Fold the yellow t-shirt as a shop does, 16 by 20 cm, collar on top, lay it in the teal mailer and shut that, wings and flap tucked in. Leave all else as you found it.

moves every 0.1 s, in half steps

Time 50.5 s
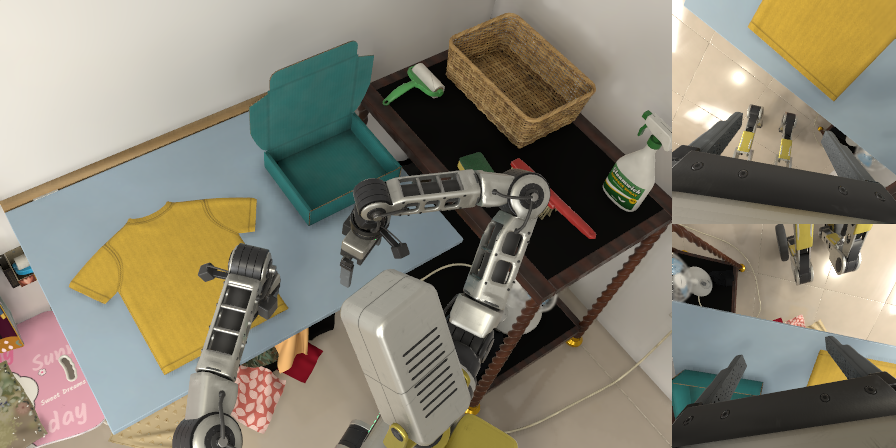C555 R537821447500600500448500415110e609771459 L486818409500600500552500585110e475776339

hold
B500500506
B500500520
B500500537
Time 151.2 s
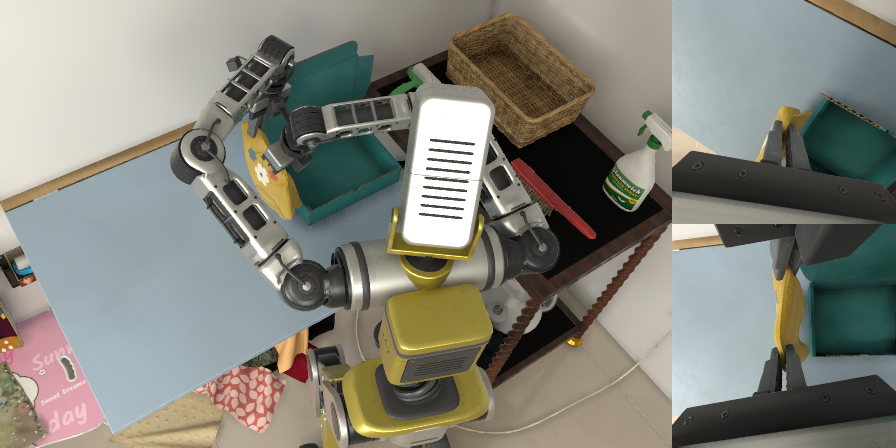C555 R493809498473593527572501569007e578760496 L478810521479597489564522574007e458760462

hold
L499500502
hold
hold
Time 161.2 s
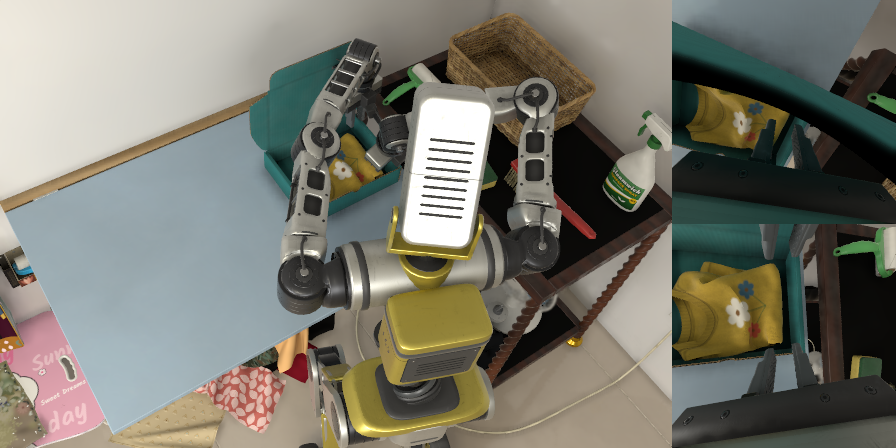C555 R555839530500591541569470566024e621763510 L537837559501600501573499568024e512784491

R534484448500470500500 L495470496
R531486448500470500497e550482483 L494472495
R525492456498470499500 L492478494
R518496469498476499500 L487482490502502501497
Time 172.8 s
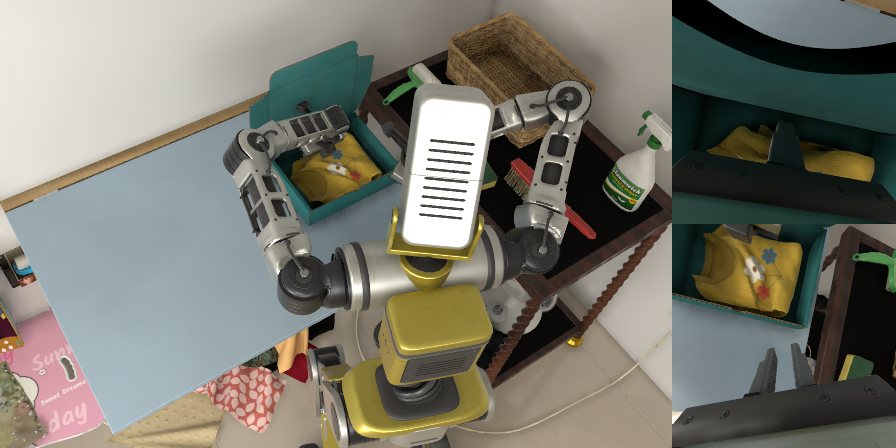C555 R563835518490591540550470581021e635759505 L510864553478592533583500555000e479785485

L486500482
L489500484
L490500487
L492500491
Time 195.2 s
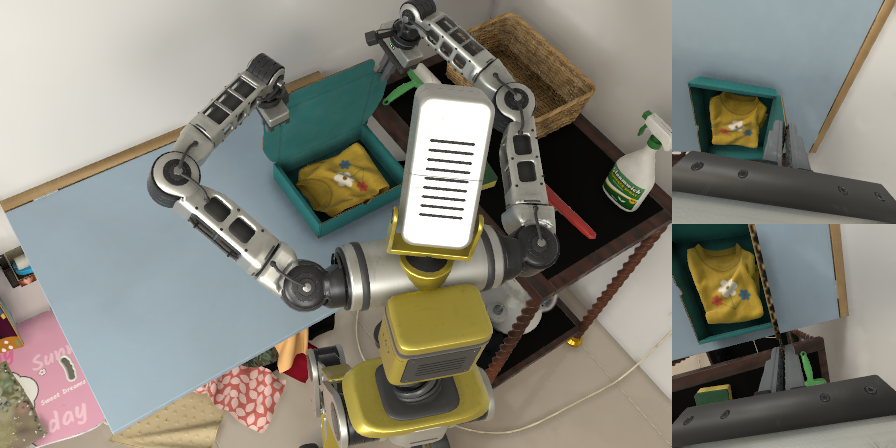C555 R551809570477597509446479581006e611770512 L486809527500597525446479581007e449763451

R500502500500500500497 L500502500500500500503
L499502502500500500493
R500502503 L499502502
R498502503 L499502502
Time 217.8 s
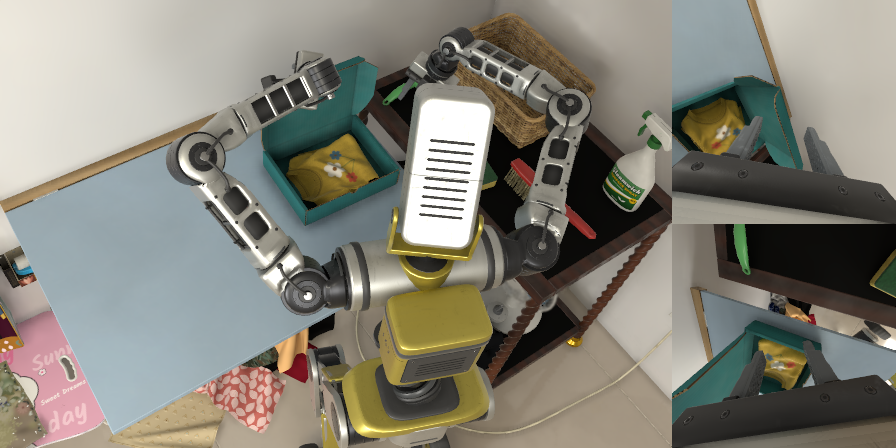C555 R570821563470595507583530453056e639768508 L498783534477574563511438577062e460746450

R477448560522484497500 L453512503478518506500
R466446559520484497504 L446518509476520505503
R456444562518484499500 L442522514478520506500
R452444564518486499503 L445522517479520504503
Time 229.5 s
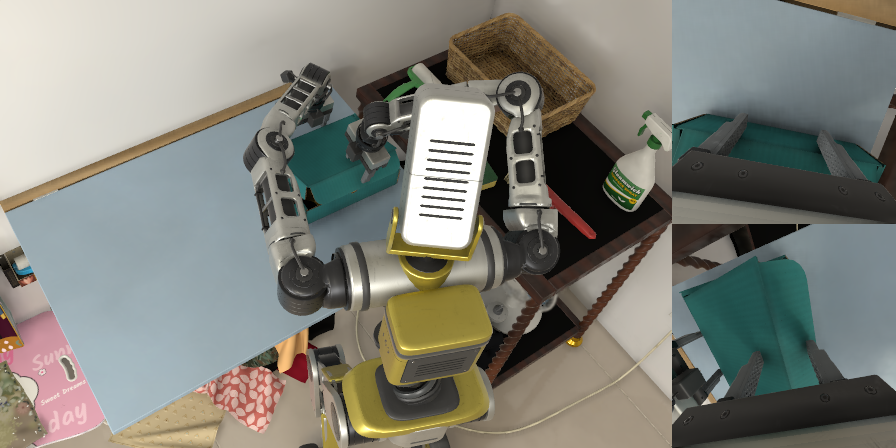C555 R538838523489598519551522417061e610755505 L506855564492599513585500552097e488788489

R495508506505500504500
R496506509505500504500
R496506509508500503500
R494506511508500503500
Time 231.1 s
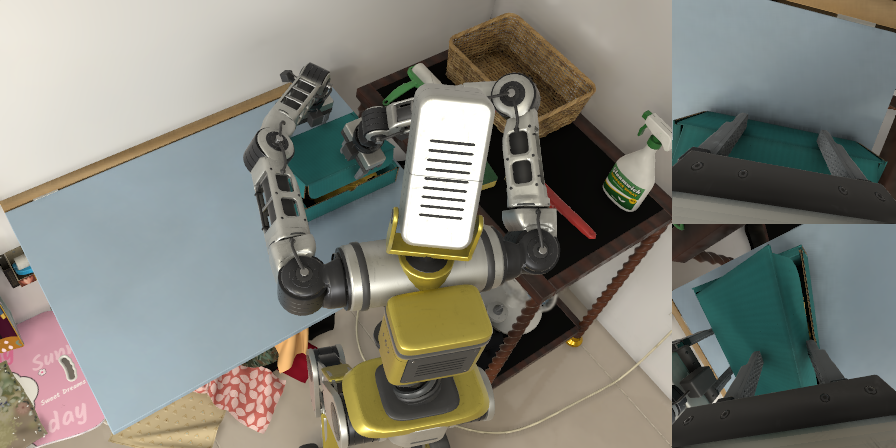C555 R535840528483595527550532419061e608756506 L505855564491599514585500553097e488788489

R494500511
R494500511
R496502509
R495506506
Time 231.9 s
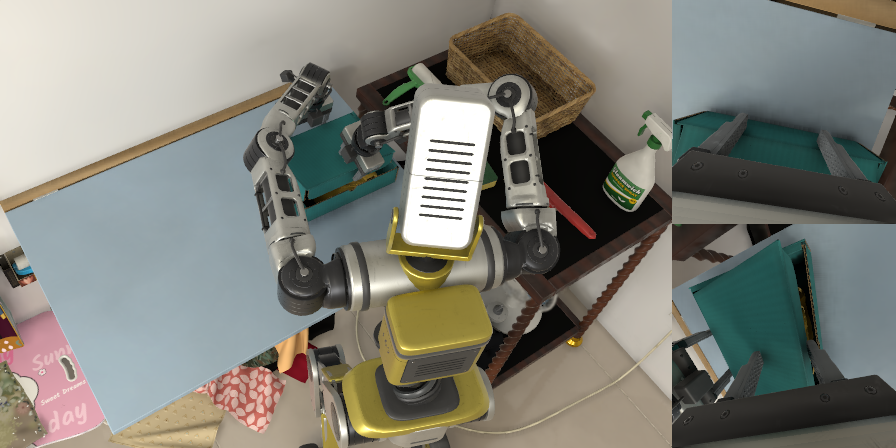C555 R534844529482594529549534420061e607757506 L505855564491599514585500553097e488788489

R500516500508500503500
hold
hold
hold
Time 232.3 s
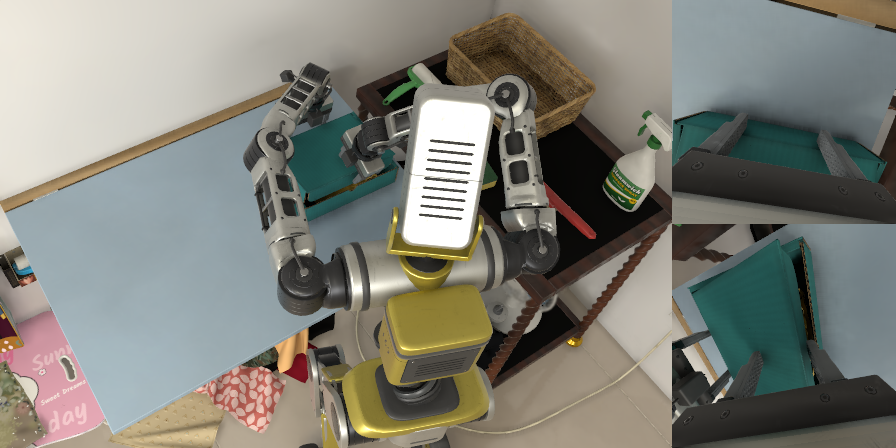C555 R534845529481593531549537421061e606757506 L505855564491599514585500553097e488788489

R500506500492500497500
R502508497486500492508
R504510495483500490500
R505506494483500490507 L503500500
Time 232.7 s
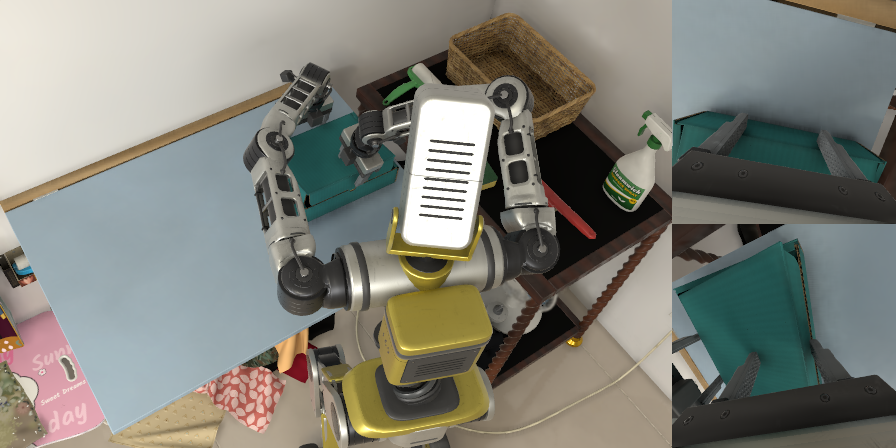C555 R535846528486597522551526418076e606759507 L506855564492599514585500553097e488788489

R505506494484500491500 L500490503
R506508492486500492500 L495474504
R506514492489500492500 L485448496
R506524492492500494500 L476426485
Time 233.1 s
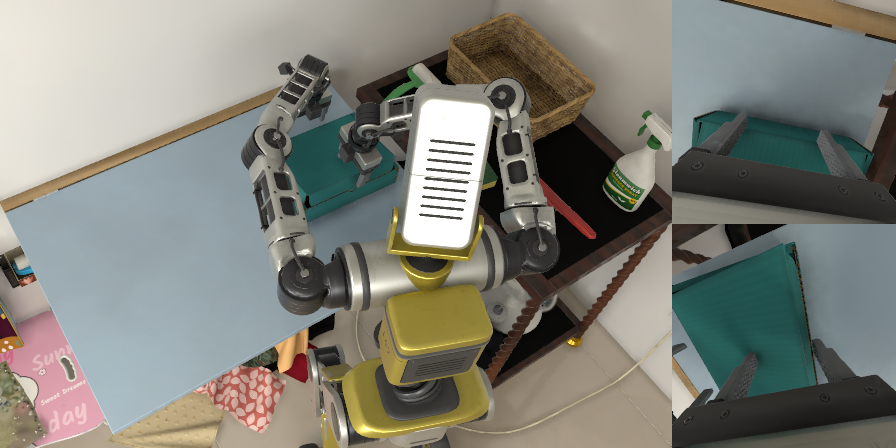C555 R535846527490598516552519416077e605762508 L504849564492599513585500552097e487785488

R506532492 L467420468e449438472
R505532494 L462428454
R501518498497500498500 L464440451
R501516498 L474456458
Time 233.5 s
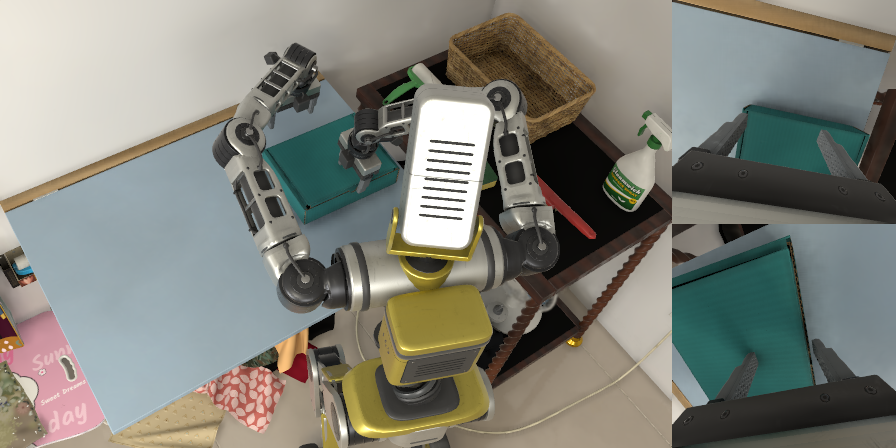C555 R536851526492599513552516416076e604764509 L496832554492599514585500552097e475772481

L485480476
hold
hold
hold
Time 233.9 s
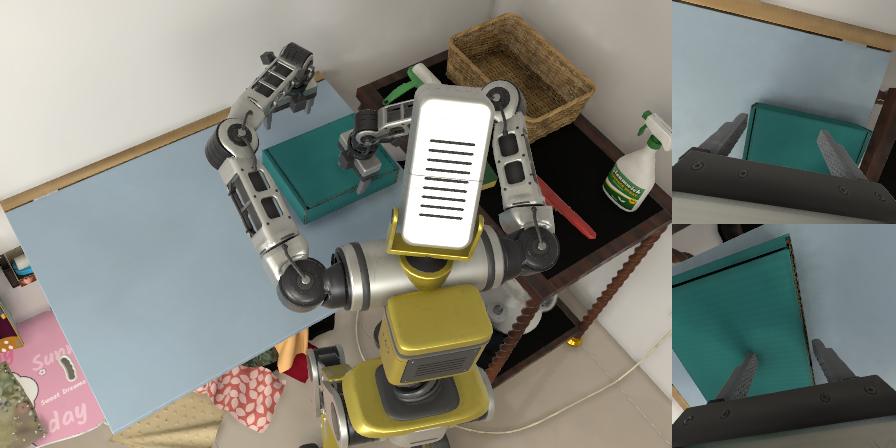C555 R536852526492599513552516416076e604765509 L495830552492599513585500552097e472770478

L500500500
hold
R500504500
R500506500
R500508500
hold
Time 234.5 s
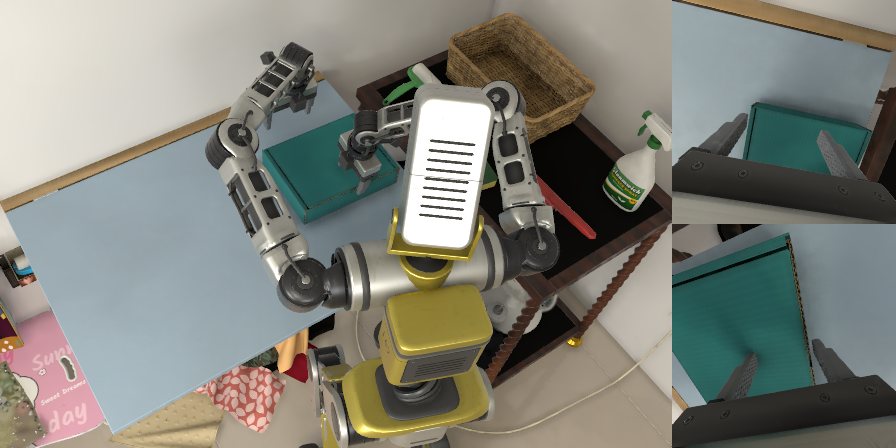C555 R536852526492599513552516416076e604765510 L495830552492599513585500552097e472770478

R500506500
hold
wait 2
R501490498 L490494473
R501478498 L478486446
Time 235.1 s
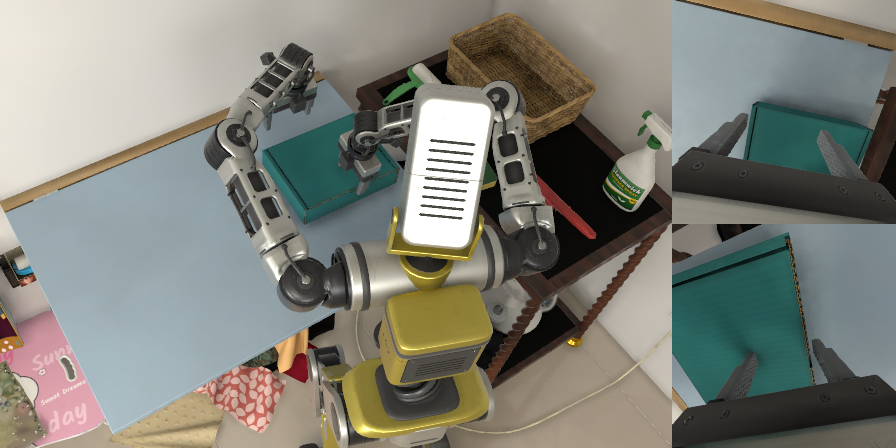C555 R536852526492599513552515416076e604765509 L494830550492599513585500552097e469769476

R501466496 L473480435
R504462495498500499505 L475482436
R509460494 L475484436
R516456492500502500510 L473484435e458484446
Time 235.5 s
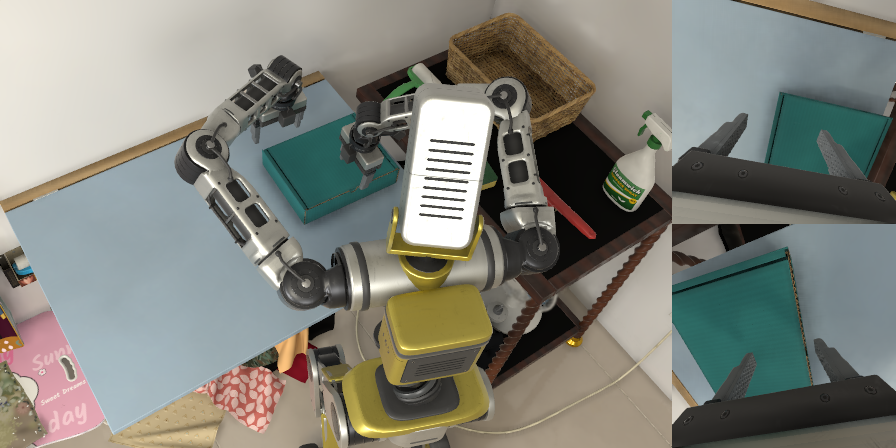C555 R536845525492599512552514416081e607761508 L489826537492599514585500552097e458766465

R524452488e529464484 L473482435
R536450485500500500506 L475482436498500499503
R548448483 L475484436
R556446479500500500506 L475484436
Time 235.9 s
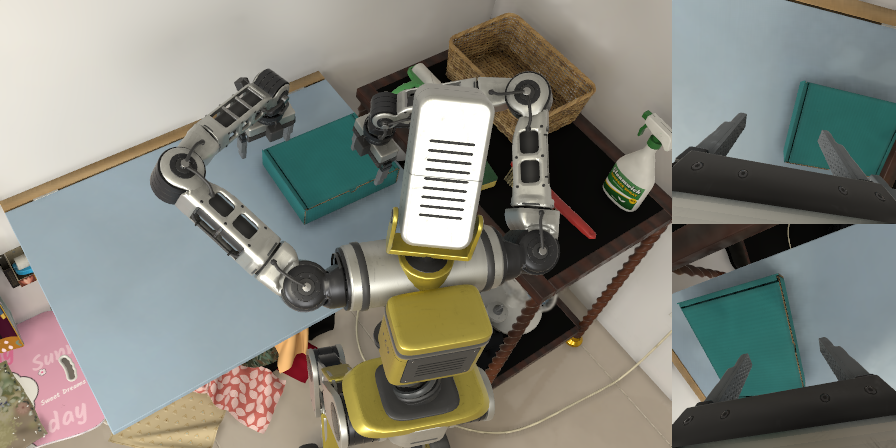C555 R545833522492599513552515416094e616753505 L483822521492599514585500552100e449764452

R562442477 L477484438
R562442477 L477484440
R539464484 L486490465
R514490495 L496498489
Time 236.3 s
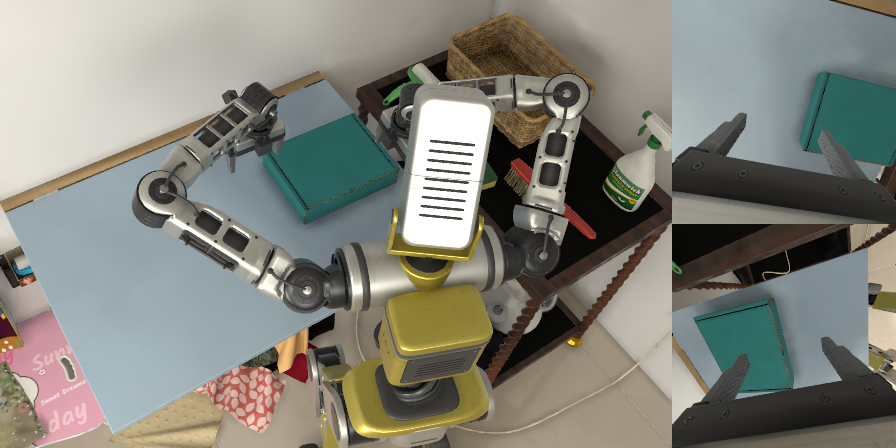C555 R556821517492599513552516416100e629748499 L478819509492599514585499552100e443766442

hold
R500502500498500499500
hold
L500500500
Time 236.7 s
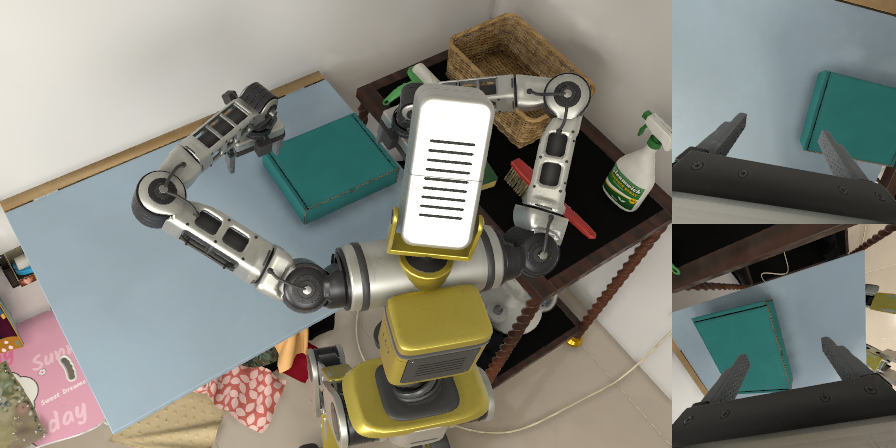C555 R557822517492599512552515416100e629748499 L478819509492599513585500552100e443766442

hold
hold
hold
hold
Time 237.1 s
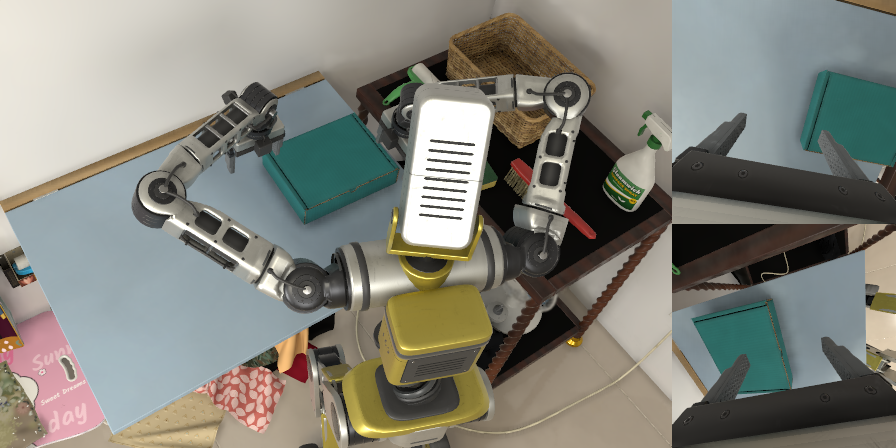C555 R557822517492599512552515416100e629748499 L478819509492599513585500552100e443766442

hold
hold
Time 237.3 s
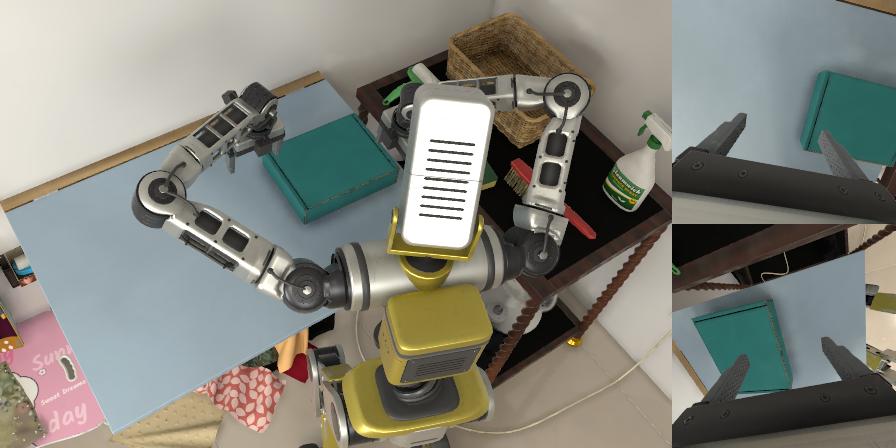C555 R557822517492599512552515416100e629748499 L478819509492599513585500552100e443766442

hold
hold
hold
hold
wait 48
done
